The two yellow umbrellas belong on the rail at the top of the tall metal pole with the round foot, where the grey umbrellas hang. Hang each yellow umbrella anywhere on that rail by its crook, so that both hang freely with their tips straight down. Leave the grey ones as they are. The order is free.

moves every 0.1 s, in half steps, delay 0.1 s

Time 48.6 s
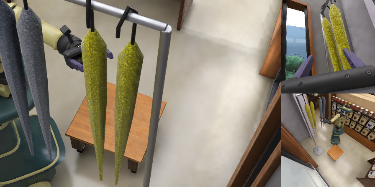C558 R477781452548446431416495446086e378801524

R517518591
R512512568
R509508541
R502502517500500500500
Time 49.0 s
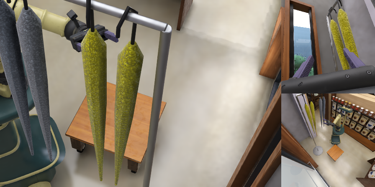C558 R480785472548446430416495446086e376801525

hold
hold
hold
hold
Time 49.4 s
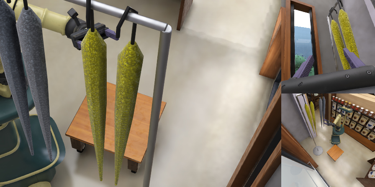C558 R481785474548446430416495446086e377801526

hold
hold
hold
hold
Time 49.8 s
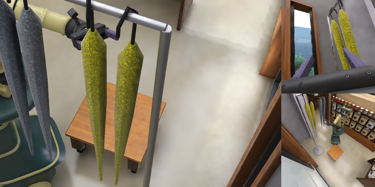C558 R481785473548446430416495446086e377801526

done
